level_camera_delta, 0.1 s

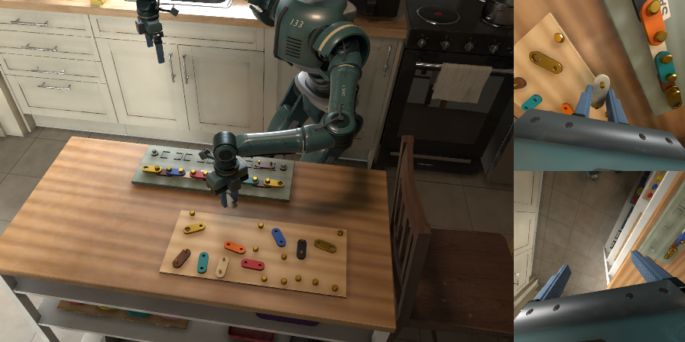R -345 774 1357, 0 100 0, 46 0 -89, 110. L -81 970 855, 1 100 -1, 80 0 59, 25. Base. Camera 1043, 0 71 71, 100 0 0

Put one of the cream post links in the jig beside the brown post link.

R500500500 L508498550500482499475 B500500500
